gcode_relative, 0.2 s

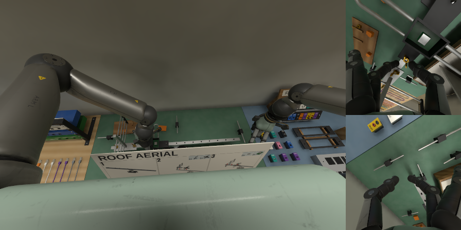R 389 -476 184, 0 0 -100, -92 39 0, 18, tips 0 -19 145, 23 102 129, 0 17 147, -23 101 131. L 374 139 144, 10 21 -97, -89 -43 -18, 19, tips 0 20 144, 23 -94 137, 0 -17 146, -23 -90 139. Base. Camera 123 -8 846, 52 -3 -85, -7 -100 0

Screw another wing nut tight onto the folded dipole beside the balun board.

T1 G91 G1 X0.0 Y0.0 Z0.0 A0.0 B0.0 C0.0 S18.6
T2 G91 G1 X6.8 Y15.1 Z0.7 A0.0 B0.0 C0.0 S40.4
T2 M100 (thumb) 0.0 2.2 0.4
T2 M100 (index) 0.0 -2.9 -2.4
T2 M100 (middle) 0.0 -5.1 0.0
T2 M100 (ring) 0.0 -6.6 -5.7
